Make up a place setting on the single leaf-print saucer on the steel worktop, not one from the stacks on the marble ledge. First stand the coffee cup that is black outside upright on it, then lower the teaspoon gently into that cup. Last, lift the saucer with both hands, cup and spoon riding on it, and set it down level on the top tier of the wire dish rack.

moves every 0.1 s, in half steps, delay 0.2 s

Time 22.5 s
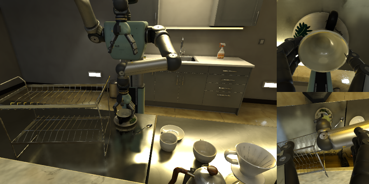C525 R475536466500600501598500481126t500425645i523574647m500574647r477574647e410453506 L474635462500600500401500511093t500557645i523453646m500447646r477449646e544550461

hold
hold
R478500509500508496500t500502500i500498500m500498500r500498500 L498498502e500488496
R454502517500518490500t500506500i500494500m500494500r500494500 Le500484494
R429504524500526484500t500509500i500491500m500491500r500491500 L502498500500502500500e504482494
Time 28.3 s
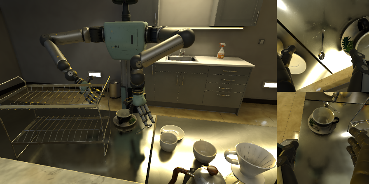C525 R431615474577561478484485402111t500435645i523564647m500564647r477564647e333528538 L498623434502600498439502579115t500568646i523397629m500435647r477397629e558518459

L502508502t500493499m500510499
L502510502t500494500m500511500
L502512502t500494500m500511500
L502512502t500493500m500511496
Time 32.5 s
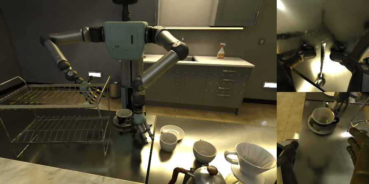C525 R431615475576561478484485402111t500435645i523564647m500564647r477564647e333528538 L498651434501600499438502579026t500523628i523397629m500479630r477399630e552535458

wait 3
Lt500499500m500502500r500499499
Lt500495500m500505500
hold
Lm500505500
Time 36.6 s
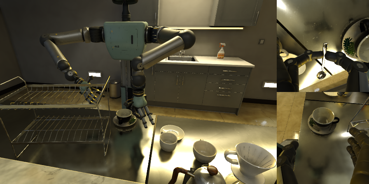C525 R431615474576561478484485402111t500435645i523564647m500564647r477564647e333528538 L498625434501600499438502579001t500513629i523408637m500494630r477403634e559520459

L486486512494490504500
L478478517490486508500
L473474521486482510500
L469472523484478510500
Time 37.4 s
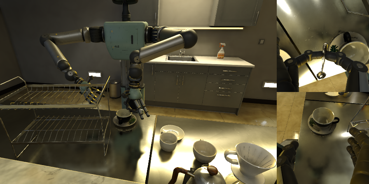C525 R431615474576561478484485402111t500435645i523564647m500564647r477564647e333528538 L487617440492598481421505561001t500513629i523408637m500494630r477403634e561519460

L466492519482476512500
L466496517484476512500
L468500517484476512500
L470502515484476512500
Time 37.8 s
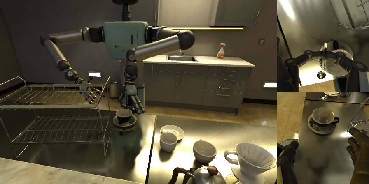C525 R431615474576561478484485402111t500435645i523564647m500564647r477564647e333528538 L479615443487594467411504545001t500513629i523408637m500494630r477403634e556521458

L472502515486478512500
L478500511488484508500
L486500508492488506500e468500495
L492500506494492504500e474490495
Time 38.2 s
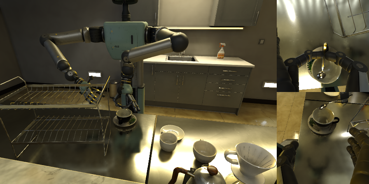C525 R431615474577561478484485402111t500435645i523564647m500564647r477564647e333528538 L473615445486588456405500530001t500513629i523408637m500494630r477403634e548523456

L494498506496496502500e478488497
L498498504498498500500
hold
hold
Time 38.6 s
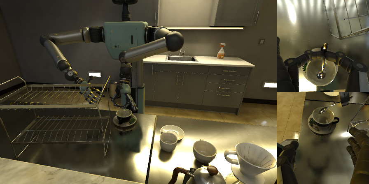C525 R431615474577561478484485402111t500435645i523564647m500564647r477564647e333528538 L471615446486587452403499526001t500513629i523408637m500494630r477403634e543522455

L504516504
L506534506
L506542506
L504544506
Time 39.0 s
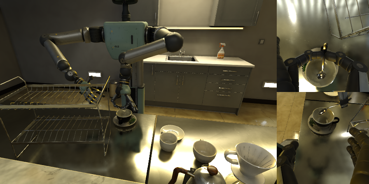C525 R431615474577561478484485402111t500435645i523564647m500564647r477564647e333528538 L472619446487587452403499526001t500513629i523408637m500494630r477403634e543524455

L504538506
L504530508498498500500
L504516506
hold
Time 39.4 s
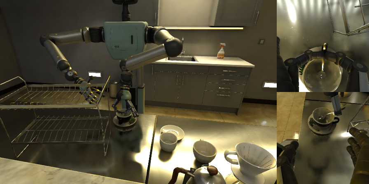C525 R431615474576561478484485402111t500435645i523564647m500564647r477564647e333528538 L472628447487587452403499525001t500513629i523408637m500494630r477403634e543530456

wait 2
L502500502
L500502502
L500506502
L502506502
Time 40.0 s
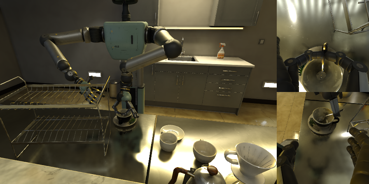C525 R431615474577561478484485402111t500435645i523564647m500564647r477564647e333528538 L472629447487586452403499525001t500513629i523408637m500494630r477403634e542531456

L502506502
L502506502
L502508502
L502508502
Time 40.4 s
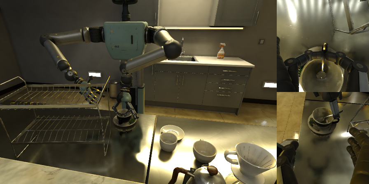C525 R431615474577561478484485402111t500435645i523564647m500564647r477564647e333528538 L472630447487587452403499525001t500513629i523408637m500494630r477403634e542532456

L502494502
hold
hold
hold
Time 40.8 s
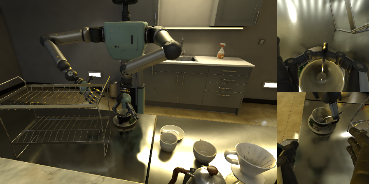C525 R431615474577561478484485402111t500435645i523564647m500564647r477564647e333528538 L472631447487587452403499525001t500513629i523408637m500494630r477403634e542532456

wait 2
Lt500498499m500502499
Lt500501500m500501500
Lm500499500
hold
Lt500501500m500498500
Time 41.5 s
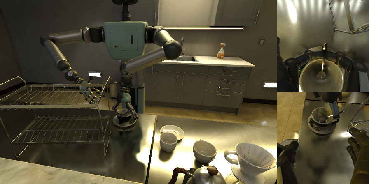C525 R431615474577561478484485402111t500435645i523564647m500564647r477564647e333528538 L472631447487586452403499525001t500513629i523408637m500494631r477403634e542532456

Lt500502500m500498500
Lt500505500i500497498m500493500r500498499
Lt500507500i500493495m500490500r500497497
Lt500505500i500492494r500496496
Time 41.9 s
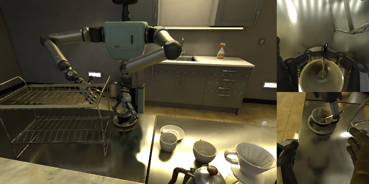C525 R431615474577561478484485402111t500435645i523564647m500564647r477564647e333528538 L472631447487587452403499525005t500515629i523408637m500492631r477403634e542532456

Lt500502500i500493495
Li500496496r500496497
Lt500499500i500498498
L504488506i500498498
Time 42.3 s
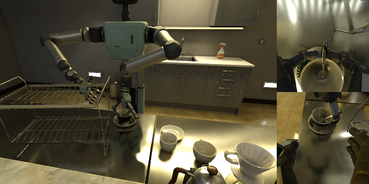C525 R431615474577561478484485402111t500435645i523564647m500564647r477564647e333528538 L472631447487587452403499525019t500520629i523399630m500483631r477403634e542532456

L504470512i500498498r500496496
L504456516
L506448516i500496496r500496496
L512446518506492504500i500496496r500498498e502450496
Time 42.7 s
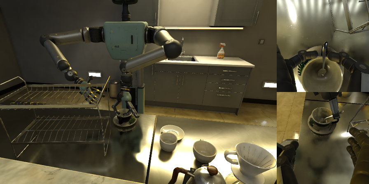C525 R431615474577561478484485402111t500435645i523564647m500564647r477564647e333528538 L472627448487586452403499525018t500519629i523401632m500483631r477401632e542529456

L522446517512480508500e506430496
L532452515520466512500e516420502
L540470511526456515500e540448507
L544480509528452517500r500498498
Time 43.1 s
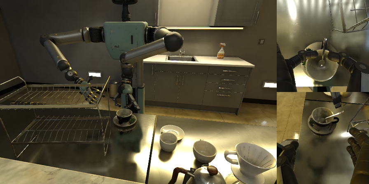C525 R431614474577560478484485402111t500435645i523564647m500564647r477564647e333528538 L476615452488589455401494515018t500519629i523401633m500483631r477402633e544516455

L546484507528452517500
L546484505528450517500
L546484507528450517500
L546484507528452517500
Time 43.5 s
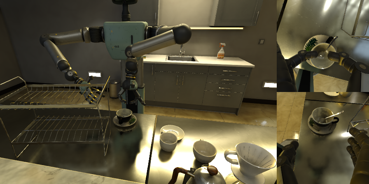C525 R431615474577561478484485402111t500435645i523564647m500564647r477564647e333528538 L485611454490595471405482476018t500519629i523401633m500483631r477404635e559513459

L544486505526454517500
L540488505524456515500
L534490505520464514500e553498531
L526492505516474510500e541500525
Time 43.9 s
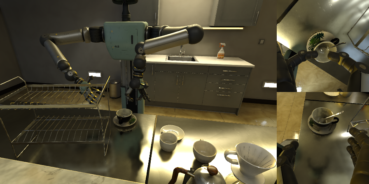C525 R431615474577561478484485402111t500435645i523564647m500564647r477564647e333528538 L495608455484598487426480436018t500519629i523401633m500483631r477404635e576514467

L516494504510484506500e524500515
L508496504506492504500e510502508
Le506504504
hold
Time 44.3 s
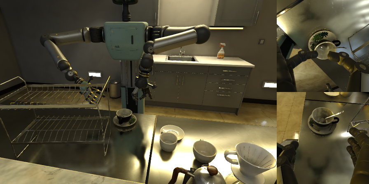C525 R432614474576561478484485402111t500435645i523564647m500564647r477564647e333528538 L499607456480598493436482425018t500519629i523401633m500483631r477404635e582514471

hold
hold
Lt500502503i500497498m500498502r500498498
Lt500514512i500503502m500486511r500503502
